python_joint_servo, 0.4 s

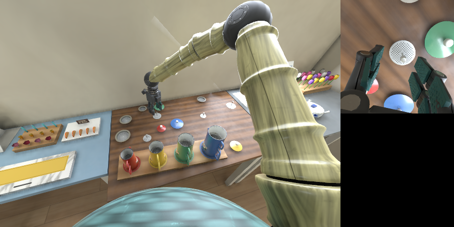R joints 118 3 40 88 -51 -50 12, 775 80 882, 0 0 -100, 71 -70 0, 56. Torso joints 638. Base. Camera 132 -3 1489, 70 -2 -71, -3 -100 0
arm.servo_j([2.056, 0.053, 0.704, 1.536, -0.882, -0.878, 0.203])
arm.gripper.move(0.056)
torso.move(0.638)
base.move(0.000, 0.000, 0.000)

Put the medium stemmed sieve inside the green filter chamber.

arm.servo_j([2.038, 0.050, 0.697, 1.501, -0.883, -0.879, 0.182])
